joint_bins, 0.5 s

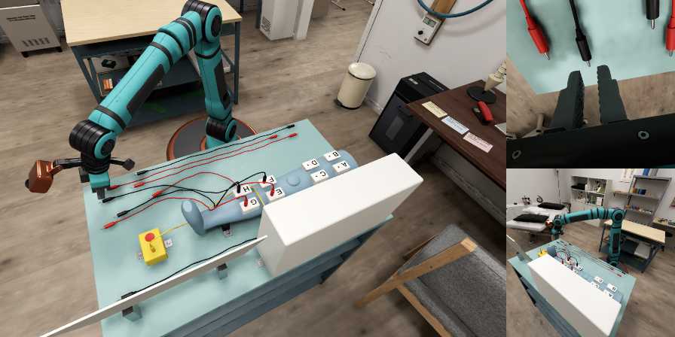R joints 70 6 100 -11 62 40, 270 -663 908, -8 -26 -96, 96 -28 0, 15. Base. Camera 900 -668 1651, -40 47 -79, 69 72 7

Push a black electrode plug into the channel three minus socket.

119 120 156 81 85 169 35 128 128 128
